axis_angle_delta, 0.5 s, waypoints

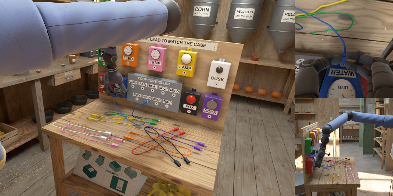R 865 61 90, 29 7 -96, -20 98 1, 6, tips 0 -15 159, 15 14 158, -15 13 160. Base. Camera -7 -684 542, 80 48 -37, 54 -84 8

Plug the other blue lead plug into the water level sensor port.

position: 1.0 0.1 0.0; rotation: -0.16 0.95 -0.28 0.1; gripper: 0.0; thumb: 0.0 1.7 -1.1; index: 0.0 -1.3 -0.8; middle: 0.0 -1.6 -0.9
base: 0.0 0.0 0.0
